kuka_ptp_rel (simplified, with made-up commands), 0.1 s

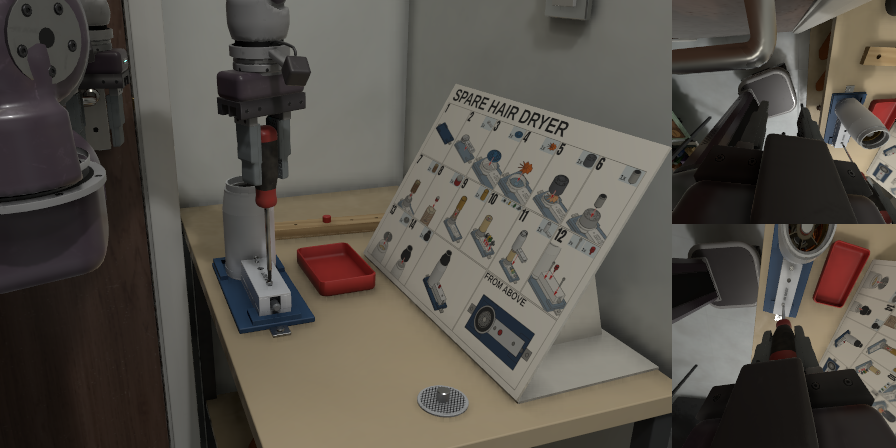R joints -29 17 25 106 0 31 -68, 368 -15 198, 1 0 -100, 99 13 1, 30. L joints 22 -6 34 134 0 19 38, 251 267 202, -1 0 -100, 86 -51 0, 43. Torso joints 745. Base. Camera -19 -718 429, 54 77 -35, 82 -57 0

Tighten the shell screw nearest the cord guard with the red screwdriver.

R: PTP_REL {A1 0.06, A2 0.04, A3 0.03, A4 -0.15, A5 0.16, A6 0.22, A7 -12.92}
R: GRIP(0.0)
